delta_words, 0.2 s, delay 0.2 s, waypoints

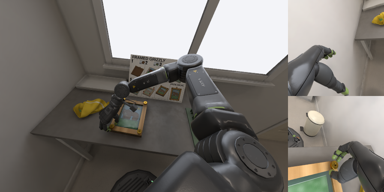R -145 492 253, 0 100 0, -73 0 -69, 30, tips 14 24 124, 24 69 125, 6 69 126, -10 42 57, -22 41 52. L -480 193 -115, 0 100 0, 59 0 -81, 96, tips 15 12 123, 21 -106 124, 4 -106 125, -13 -107 122, -28 -104 102. Base. Head -36 41. Camera 541, 4 71 71, 100 -6 0

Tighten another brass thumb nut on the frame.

R down 1 away 1 ccw 16 open 1t500499500i500501500m501500500r500498508l501499507 L right 0 B500500501 E501500
